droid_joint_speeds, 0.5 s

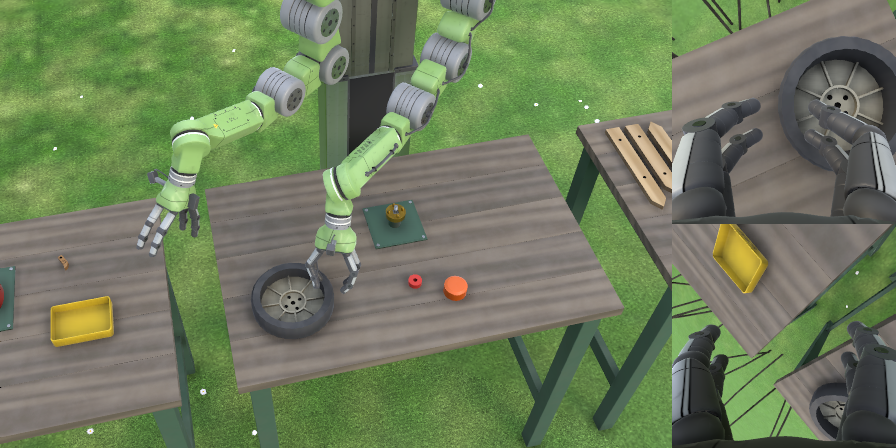R joints 50 -14 96 28 150 99 -34, 433 -618 185, 30 -36 -88, -62 63 -47, 126, tips 18 -74 147, 18 74 147, -18 74 147, -18 -74 147. L joints -47 33 32 33 145 86 -92, 572 -264 86, 41 -19 -89, -43 -91 0, 49, tips 18 32 147, 18 -32 147, -18 -32 146, -18 32 147. Torso joints 750. Base. Camera 1602 -488 1593, -62 14 -77, 23 97 0

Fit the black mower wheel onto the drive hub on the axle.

[0.00, -0.02, 0.01, 0.01, 0.00, 0.00, 0.00, 0.00, 0.000, 0.000, 0.000, 0.000, 0.000, 0.000, 0.000, 0.000, 0.000, 0.000, 0.000, 0.000, 0.02, 0.37, -0.46, -0.23, 0.12, -0.39, 0.18, 0.62, 0.000, 0.000, 0.000, 0.000, 0.000, 0.000, 0.000, 0.000, 0.000, 0.000, 0.000, 0.000, 0.000, 0.000, 0.000, 0.000]
